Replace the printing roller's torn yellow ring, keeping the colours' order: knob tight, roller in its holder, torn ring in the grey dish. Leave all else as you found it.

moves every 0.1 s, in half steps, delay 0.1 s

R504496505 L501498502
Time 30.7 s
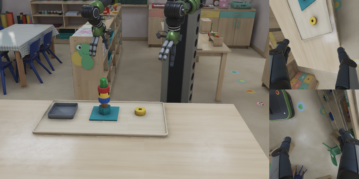C525 R450615634500600500454500411126t500425646i512574647m488574647e480528691 L540606564478588458540548578126t500575645i512426647m488426647e585543651

B502499501
B506496504
L501498502 B512492508
B518488512
B524484516
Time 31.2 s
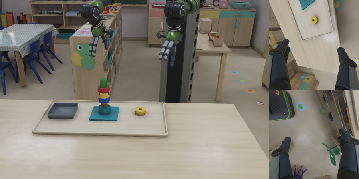C525 R449614630500600500456500410126t500425646i512574647m488574647e477528686 L540606561479588457539548579126t500575645i512426647m488426647e583543649

B530480520
B535477524
B539475527
B543472529
B547470531
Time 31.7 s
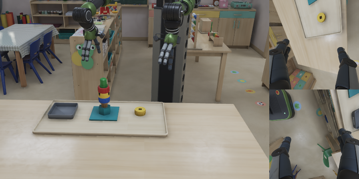C525 R440615608500600500464500407126t500425646i512574647m488574647e464528667 L537606547483588456532548582126t500575645i512426647m488426647e573543639

B550468534
B552467536
B554466536
B555466536
B555466536
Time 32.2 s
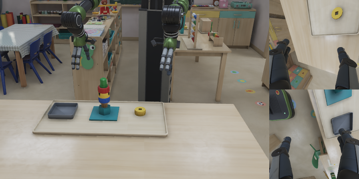C525 R432615575500600500475500403126t500425646i512574647m488574647e449528637 L535606527488588454522548585126t500575645i512426647m488426647e560543622

B553466536
B552467535
B550468534
B547470532
B543472529
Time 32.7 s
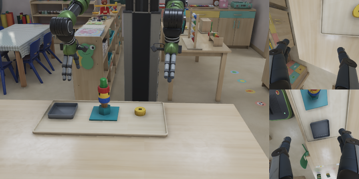C525 R428615543500600500488500401126t500425646i512574647m488574647e437528606 L537606508494588453511548587126t500575645i512426647m488426647e549543606

B539475526
B534478523
B529481520
B524484516
R503494510 B518488513
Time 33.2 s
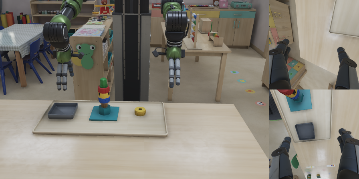C525 R428615521500600500495500400126t500425646i512574647m488574647e432529586 L539606495498588452504548588126t500575645i512426647m488426647e544543594

B512492508
B505496504
hold
hold
hold
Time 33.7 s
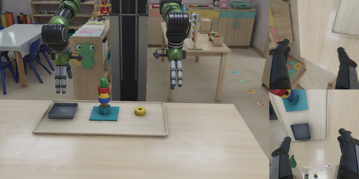C525 R428615518500600500497500400126t500425646i512574647m488574647e431529582 L540606494499588452503548588126t500575645i512426647m488426647e543544592

hold
hold
hold
hold
hold
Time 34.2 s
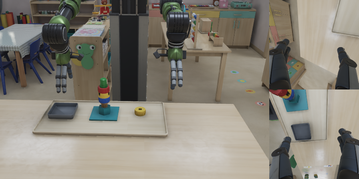C525 R428615518500600500497500400126t500425646i512574647m488574647e431528582 L540606493499588452503548588126t500575645i512426647m488426647e543543592

hold
hold
hold
hold
R504514493486478485500t500502500i500498500m500498500 L463498500496524499500t500497500i500503500m500503500
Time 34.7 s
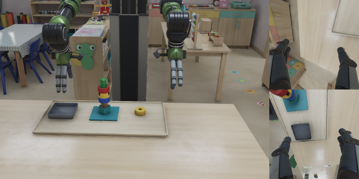C525 R428615518500600500497500400126t500425646i512574647m488574647e431528582 L540606493499588452503548588126t500575645i512426647m488426647e543543592

R509530479471454471500t500511500i500489500m500489500 L423496500490550501500t500489500i500511500m500511500
R510540476458434462500t500512500i500488500m500488500 L387494504485574500500t500488500i500512500m500512500
R507536481454424461500t500511499i500489499m500489499 L371494513485586498500t500489500i500511500m500511500
R507528494453418465500t500510499i500490499m500490499 L365492520484590496500t500489500i500511500m500511500
R504520505454412469500t500511500i500489500m500489500 L365494529486594494500t500489500i500511500m500511500
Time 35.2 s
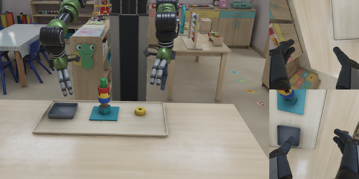C525 R431621513526595482534473410102t500440645i512558647m488558647e429539591 L519605494477584451541554574102t500560646i512441647m488441647e536546595

R501514518454408477500t500512500i500488500m500488500 L364496541485600492500t500489500i500511500m500511500
R496510532456406483500t500513500i500488500m500488500 L363498552487606489500t500489500i500511500m500511500
R488504549456402491500t500505500i500496500m500496500 L368498563488608487500t500489500i500511500m500511500
R480500562458398497500t500516499i500488500m500488500 L376500571489608484500t500489500i500511500m500511500
R471496576460394507500t500504500i500497500m500497500 L385502579489610482500t500494500i500506500m500506500
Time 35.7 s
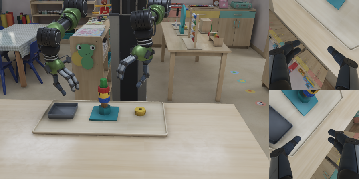C525 R430623519551584481574446460073t500455645i512545647m488545647e427553608 L491605504453583470581554522068t500543646i512458647m488458647e528549601

R461494585463394516500t500516498i500487499m500487499 L391502586488614478500t500491499i500507499m500507499
R453490592466396526500t500496500i500502500m500502500 L403504593489616474500t500497500i500503500m500503500
R447486593469400531500 L414504594488618470500t500492498i500506499m500506499
R439482595471402539500t500491501 L430504592489614468500t500480495i500516497m500516497
R433476595475406544500 L441504587489612466500t500495500i500504500m500504500
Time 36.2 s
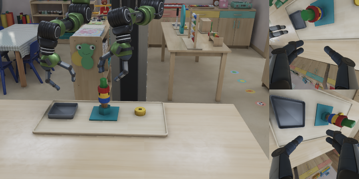C525 R420622537545589496585458532067t500458645i512542647m488542647e428563629 L472606523458591501579537451046t500531644i512468646m488468646e521552608

R426468593478412549500 L454502581488608464500t500505502i500497501m500497501
R424460587481418553500 L462500575485606461500
R425452581486426556500 L470498566485600461500t500507501
R429448573489434557500 L478496556485592461500
R448460552493454541500 L487506537490564472500
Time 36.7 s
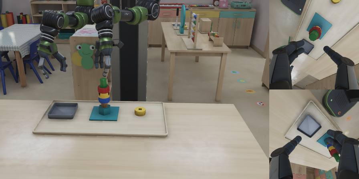C525 R404614554511599501561493579070t500456646i512543647m488543647e432567650 L464606537490599512531515406053t500536646i512465647m488465647e516555617

R471476529 L495518520
R491490511 L500524508
L502524501
R502500501501500502500
hold
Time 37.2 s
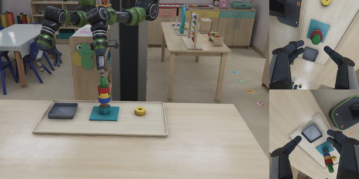C525 R400611557500600500553500585070t500456646i512543647m488543647e433568655 L464610539498599511517511402054t500536646i512465647m488465647e515555619

R503498503
hold
hold
hold
hold
hold
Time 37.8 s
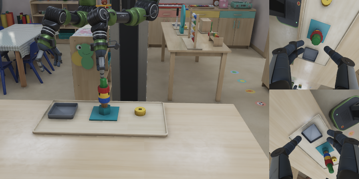C525 R400611557500600500553500585070t500456646i512543647m488543647e433568655 L464610540498599511518511402054t500536646i512465647m488465647e515556619

R503498503 L503498503
hold
hold
hold
L502498501
R502498501
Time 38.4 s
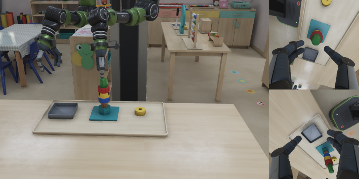C525 R400611557500600500553500585070t500456646i512543647m488543647e433568655 L464610540498599511518511402054t500536646i512465647m488465647e516556619

hold
L508502500498500499500t500495500i500505500m500505500
L516510500494498500500
L518524499491498498500t500495500i500505500m500505500
L515538500t500495500i500505500m500505500
L508548500t500495500i500505500m500505500
L504550501t500494500i500505500m500505500
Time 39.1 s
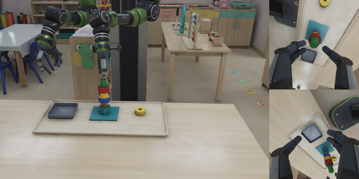C525 R400611557500600500553500585070t500456646i512543647m488543647e433568655 L466615539499600507519507402042t500530646i512471647m488471647e517557620

L502540501t500494500i500505500m500505500
L502524501500498500500t500494500i500505500m500505500
L501510502t500494500i500505500m500505500
L503504503498496501500t500494500i500505500m500505500
Lt500494500i500505500m500501500
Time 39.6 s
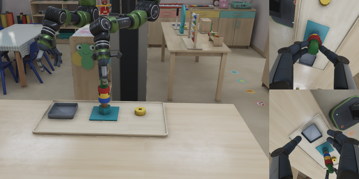C525 R400611557500600500553500585070t500456646i512543647m488543647e433568655 L466621539499600507519507402026t500521646i512478647m488477647e517557620

L503500503500496500500t500500499i500505500
L502500501500484500500t500493497i500505498m500507498
L502500501500466500500t500481491i500514494m500517494
L502498501500440500500t500475489i500518493m500521493
L502498501500418500500m500520493
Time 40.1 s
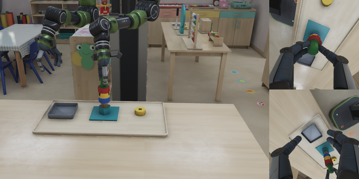C525 R400611557500600500553500585070t500456646i512543647m488543647e433568655 L466621539498600506530507405021t500519645i512482646m488478646e515556619

L502496501500422500500
L502496501498446501500
Lt500475488i500519492m500523491
Lt500472486i500522491m500525490
Lt500470483i500524489m500528488
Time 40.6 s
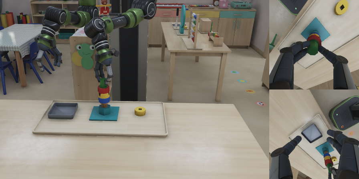C525 R400611557500600500553500585070t500456646i512543647m488543647e433568655 L466621539495600505565507424020t500518644i512482646m488478646e512553616

hold
L502496501500492500500t500470484
L501496504500452500500
L502496506500406500500t500473486i500522491m500526490
L500496506500370500500t500478490i500517493m500521492
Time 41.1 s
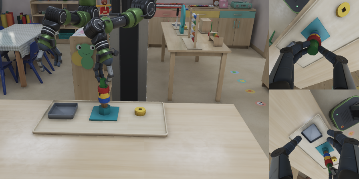C525 R400611557500600500553500585070t500456646i512543647m488543647e433568655 L466621539494600504579507439020t500517644i512482646m488478646e510551614

L500496506500352500500t500476488i500519492m500523491
L499496504500348500500t500473487i500522491m500526490
L499496504499346498500t500470484i500524489m500528488
L499496502502346499500
L499496502502344499500
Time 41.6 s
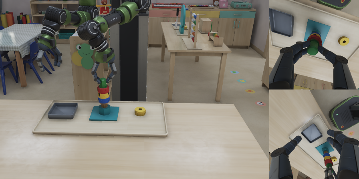C525 R400611557500600500553500585070t500456646i512543647m488543647e433568655 L465621540493600496593508536020t500517644i512482646m488478646e503539601

L501496502502344499500
L501496502500344500500
L500498500501344502500
L500498500501346502500
L500498500501346504500
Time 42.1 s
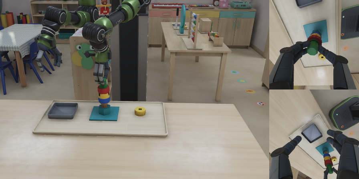C525 R400611557500600500553500585070t500456646i512543647m488543647e433568655 L465621540500600492512508599020t500517644i512482646m488478647e507537596

L502496499501344502500
L502498499499344502500
L502498499499344502500
L502498499499344502500
L502496499499344502500
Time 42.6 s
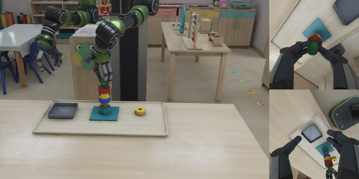C525 R400611557500600500553500585070t500456646i512543647m488543647e433568655 L465621539507600496419508558020t500517644i512482646m488478647e517549605

L504496501497344503500
L504496501497346503500t500472485
L504498501496348501500
L504496501496356501500
L501496502497394503500
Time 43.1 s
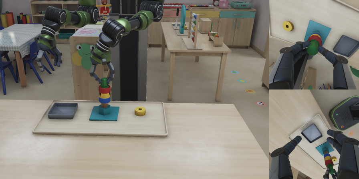C525 R400611557500600500553500585070t500456646i512543647m488543647e433568655 L466621539507600504410508458020t500517644i512482646m488478647e522557618

L501496502497438503500
Lt500476489i500521491m500525490
Lt500480492i500517493m500522492
hold
hold
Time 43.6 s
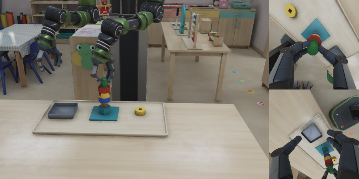C525 R400611557500600500553500585070t500456646i512543647m488543647e433568655 L465621539505600504424507435021t500518645i512482646m488478647e523559621

L501498504t500488496i500510497m500512496
L499498504500504500500t500499500i500501500m500501500
L499498504500514500500t500501500i500499500m500499500
L499498504500532500500t500502500i500497500m500497500
L502498506499570498500t500503499i500497499m500497499
L502498506499608498500t500506500i500494500m500495500
L502498506500638500500t500508500m500496500
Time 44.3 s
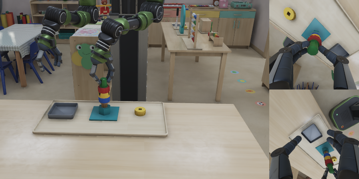C525 R400611557500600500553500585070t500456646i512543647m488543647e433568655 L465621539507600503412507454028t500522645i512478646m488475646e522558619

L501498504502652501500m500499500
L501498502502660501500t500503500
L501498502501662502500i500499500
L501498502501662502500i500499500
L501496504502660501500
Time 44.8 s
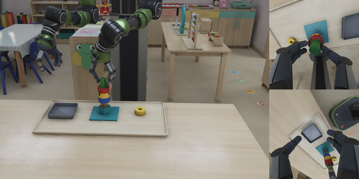C525 R400611557500600500553500585070t500456646i512543647m488543647e433568655 L465621539507600495417508554038t500528645i512474646m488473647e517549606

L502496506502660499500
L504496505502660499500
L504496505502662499500
L503496503502662499500
L504496505502662499500
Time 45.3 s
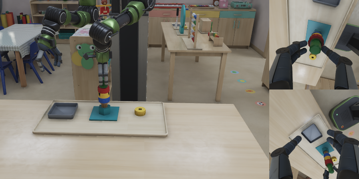C525 R400611557500600500553500585070t500456646i512543647m488543647e433568655 L466621539499600492513508599038t500528645i512473646m488473647e507537596

L504496505501660498500
L505496503501660498500
L505498503501660498500
L504498501499662498500
L504498501499662498500
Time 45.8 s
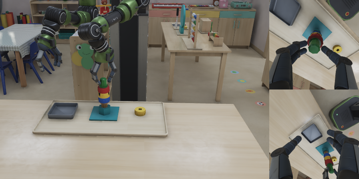C525 R400611557500600500553500585070t500456646i512543647m488543647e433568655 L465621539492600498594508532038t500528645i512473646m488473647e504540602

L504498501499662498500
L504496501499660498500
L502498501498660499500
L502498501498660499500
L502498501498662499500
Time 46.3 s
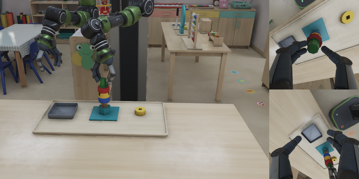C525 R400611557500600500553500585070t500456646i512543647m488543647e433568655 L465621539494600506570508429038t500528645i512473646m488473647e512553616

L502498501498656499500
L502498499496616501500
L502498499496566501500
hold
hold
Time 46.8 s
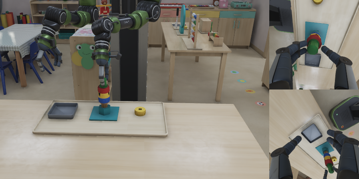C525 R400611557500600500553500585070t500456646i512543647m488543647e433568655 L466621539501600507494507400038t500528645i512473646m488473647e519558621

hold
hold
L499498504t500496500i500505500m500505500
L495498505500498500500
Lm500505500
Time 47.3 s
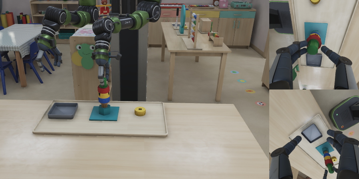C525 R400611557500600500553500585070t500456646i512543647m488543647e433568655 L465621539501600507493507400032t500526645i512476646m488476647e519558622

L497498503500496500500t500496500i500505500m500505500
L501498502500496500500t500496500i500505500m500505500
L501498502500494500500m500505500
L502498501500488500500t500501500i500499500m500505500
L502498501500472500500t500494498i500505498m500504498
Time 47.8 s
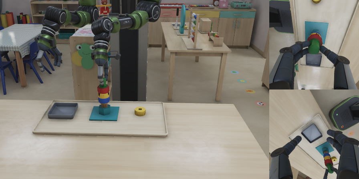C525 R400611557500600500553500585070t500456646i512543647m488543647e433568655 L464621539501600507496507400025t500523645i512480647m488481647e518557621

L503500503500432500500t500481493i500514495m500513495
L505498503500390500500t500476490i500519493m500517493
L505498503500358500500
L502496501498344501500t500477490i500520493m500518493
L502496501498340499500t500475488i500523491m500521491
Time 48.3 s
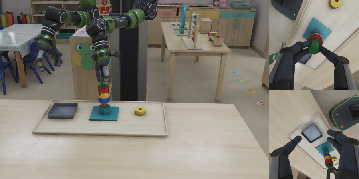C525 R400611557500600500553500585070t500456646i512543647m488543647e433568655 L465621540495600506562508422021t500520644i512481646m488482646e512553616

L503496503499338498500t500472486i500525489m500523490
L503496503499338498500t500471485i500526489m500524489
L503496503500338500500
L501496504500338500500
L502496506502338499500
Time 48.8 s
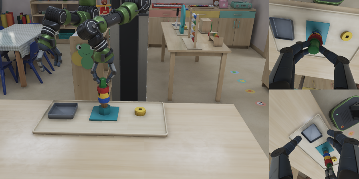C525 R400611557500600500553500585070t500456646i512543647m488543647e433568655 L465621539493600497597508522020t500519644i512481646m488483646e503540603

L502496506502338501500
L502496506502338501500
L500496506502338501500
L499496504502338501500
L499496504501338504500
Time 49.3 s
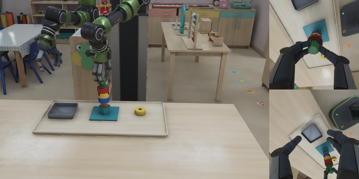C525 R400611557500600500553500585070t500456646i512543647m488543647e433568655 L465621540499600492523508597020t500519644i512481646m488482646e506536596

L499496504501340504500
L501496502501340502500t500474487i500524489m500522490
L501496502501338502500t500479492i500520492m500518493
L501496502501338502500t500481492i500519492m500517493
L501498504499338502500
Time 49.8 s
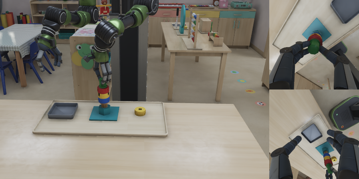C525 R400611557500600500553500585070t500456646i512543647m488543647e433568655 L464621539507600495422509563021t500520644i512481646m488482646e516549606

L501498504499340502500t500480492
L501498502499340502500t500478491i500520492m500518493
L501498502499342502500
L500496500497348503500t500474488i500524490m500522491
L500496500497388505500t500471485i500526488m500524489
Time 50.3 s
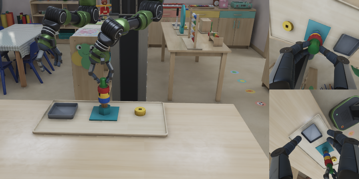C525 R400611557500600500553500585070t500456646i512543647m488543647e433568655 L465621539508600504409509459021t500520644i512481646m488483646e522557618

L498496501497436505500
L498496501499474502500t500473487i500525489m500523490
hold
Lt500471486i500526488m500524489
hold
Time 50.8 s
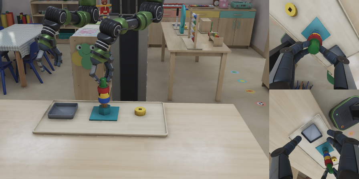C525 R401611557500600500553500585070t500456646i512543647m488543647e433568655 L464621539506600505425507435020t500520644i512481646m488483646e522558621

hold
L501496502498502501500t500483494i500515495m500514495
L501496502498504501500t500498500i500502500m500501500
L501496502498514501500t500501500i500499500m500499500
L501498504500532500500t500502500i500498500m500497500
L503500503502570499500t500503499i500497499m500497499
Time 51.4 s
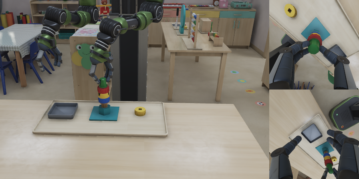C525 R400611557500600500553500585070t500456646i512543647m488543647e433568655 L464621539506600504420507440025t500522645i512479647m488481646e522558620

L504500505502608499500t500505500i500494500m500493500
L503498503500638500500t500506500i500494500m500493500
L501498504501654502500t500503501i500496500
L501498502501660502500m500498500
L501498504502660501500t500500501
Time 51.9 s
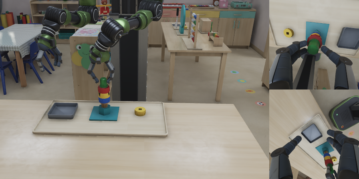C525 R400611557500600500553500585070t500456646i512543647m488543647e433568655 L465621540508600498403509524037t500528645i512473646m488473646e520553612

L501498504502660501500
L501496504502660501500
L501496504502662501500
L502496506502662501500
L504496505502662499500
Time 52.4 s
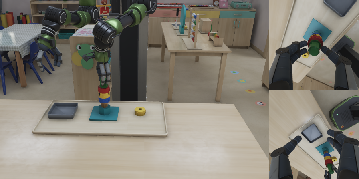C525 R400611557500600500553500585070t500456646i512543647m488543647e433568655 L465621539502600492479508597037t500528646i512473646m488473646e510541599

L504496505502660499500
L504496505501660498500
L505496503501660498500
L505496503501662498500
L504496501501662498500
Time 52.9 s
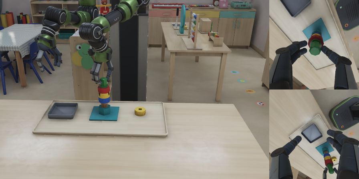C525 R400611557500600500553500585070t500456646i512543647m488543647e433568655 L465621539494600495579508561037t500528646i512473646m488473646e503536598

L505498503499662498500
L504498501499660498500
L504498501499660498500
L502498501499660498500
L502498501499662498500
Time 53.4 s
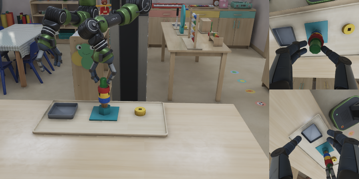C525 R400611557500600500553500585070t500456646i512543647m488543647e433568655 L464621539493600504589508456037t500528646i512473646m488473646e507548610

L502498501498662499500
L502498501498662499500
L502498501498654501500
L502498499496614501500
L502496499496566501500
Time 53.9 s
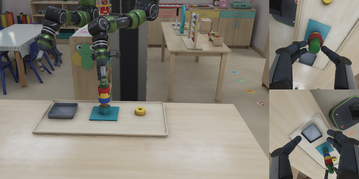C525 R400611557500600500553500585070t500456646i512543647m488543647e433568655 L464621539500600508504508400037t500528646i512473646m488473646e517557620

hold
L502498501
hold
hold
L503500503t500495500i500504500m500504500
L505500503500498500500
